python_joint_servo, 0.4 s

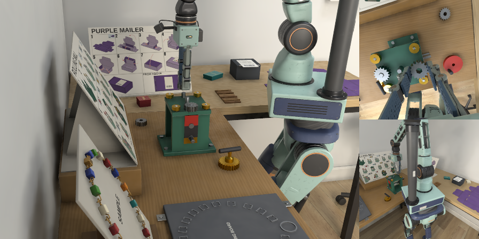R joints -8 9 14 124 -3 48 2, 374 131 205, 0 0 -100, 36 -93 0, 38. Torso joints 388. Base. Camera 193 1386 633, 14 -90 -41, -99 -16 3
arm.servo_j([-0.140, 0.149, 0.241, 2.161, -0.047, 0.837, 0.038])
arm.gripper.move(0.038)
torso.move(0.388)
base.move(0.000, 0.000, 0.000)

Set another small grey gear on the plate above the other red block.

arm.servo_j([-0.146, 0.187, 0.238, 2.179, -0.061, 0.783, 0.051])
arm.gripper.move(0.000)
